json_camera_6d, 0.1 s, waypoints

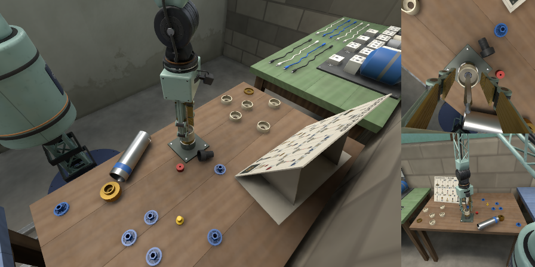R -50 -20 666, 0 67 74, -20 73 -66, 65. Camera 584, 0 -67 -74
{"arm": {"position": [-0.050, -0.020, 0.666], "rotation": [0.979, 0.148, -0.140, -0.204, 0.726, -0.656], "gripper": 0.065}}

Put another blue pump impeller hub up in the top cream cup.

{"arm": {"position": [-0.050, -0.040, 0.644], "rotation": [0.980, 0.146, -0.137, -0.200, 0.729, -0.655], "gripper": 0.065}}
